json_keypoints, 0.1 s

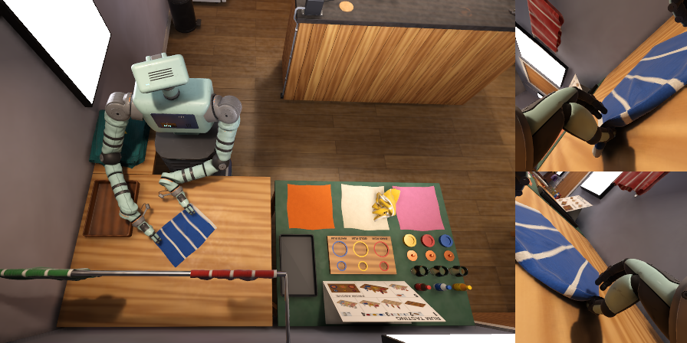R 546 -126 25, 35 32 -88, 65 60 47, 28, tips 12 19 104, 18 60 105, 4 60 105. L 404 25 22, 34 32 -88, -65 -60 -47, 28, tips 13 -19 105, 18 -59 105, 3 -60 105. Base. Camera 756 319 1495, -37 4 -93, 0 100 4
{"right": {"points": [504.6, -165.5, 130.5, 530.6, -140.8, 13.5, 561.7, -112.2, 36.2], "thumb": [12.3, 19.2, 104.0], "index": [17.9, 59.9, 105.2], "middle": [3.7, 59.5, 105.3]}, "left": {"points": [362.9, -14.0, 128.3, 388.5, 10.4, 11.2, 419.6, 39.0, 33.7], "thumb": [12.6, -19.4, 104.6], "index": [17.9, -59.5, 105.5], "middle": [3.0, -60.0, 105.3]}, "base": [0.0, 0.0, 0.000]}

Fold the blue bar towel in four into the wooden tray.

{"right": {"points": [501.8, -167.8, 130.6, 527.4, -143.6, 13.3, 559.4, -114.1, 36.7], "thumb": [12.5, 18.9, 104.0], "index": [18.0, 60.9, 105.2], "middle": [3.7, 60.6, 105.3]}, "left": {"points": [360.6, -17.1, 128.8, 385.9, 6.9, 11.4, 417.7, 36.2, 34.5], "thumb": [12.7, -19.2, 104.7], "index": [17.9, -60.5, 105.5], "middle": [3.1, -60.1, 105.3]}}
